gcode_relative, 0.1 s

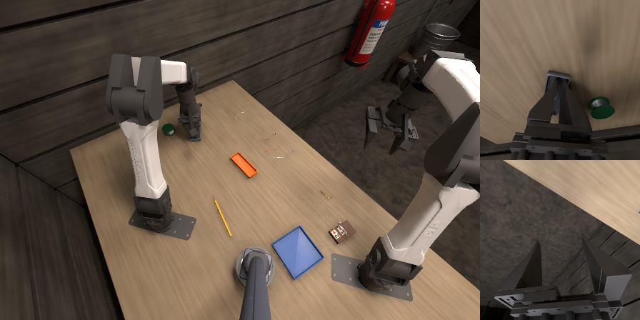R 398 -297 127, -1 5 -100, -1 100 5, 75. L 393 323 19, 0 1 -100, -36 93 1, 11. Head 14 55. Camera -90 18 635, 56 14 -82, 25 -97 0

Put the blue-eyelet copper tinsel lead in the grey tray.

T2 G91 G1 X-0.4 Y0.0 Z2.1 A0.0 B0.3 C0.0 S10.9
